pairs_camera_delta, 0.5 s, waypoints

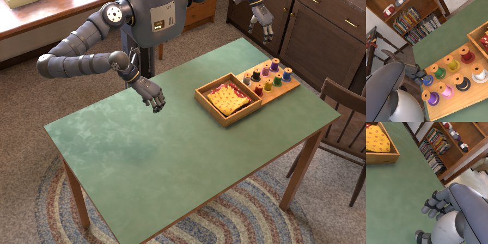R -114 -67 1564, 4 68 73, 94 22 -26, 29, tips 15 25 124, 21 69 125, 4 69 125, -13 70 121, -27 72 110. L 338 -386 1836, -5 66 75, -66 -59 47, 79, tips 15 0 125, 24 -94 126, 6 -94 125, -10 -40 66, -22 -39 60. Base. Camera 1310, 4 -66 -75

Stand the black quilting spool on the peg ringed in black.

R: position x=+0 y=+0 z=+0 grip=-1 thumb thumb_x=+0 thumb_y=+0 thumb_z=+0 index index_x=+0 index_y=+1 index_z=-1 little little_x=+0 little_y=+0 little_z=+0 | L: position x=-1 y=-16 z=+6 rotation rx=-0.1 ry=+0.3 rz=+0.1 grip=+1 thumb thumb_x=+0 thumb_y=+0 thumb_z=+0 index index_x=+0 index_y=+0 index_z=+0 middle middle_x=+0 middle_y=+0 middle_z=+0 ring ring_x=+0 ring_y=+0 ring_z=-1 little little_x=+0 little_y=+0 little_z=+0 | base forward=+0 left=+0 turn_left=+0.0
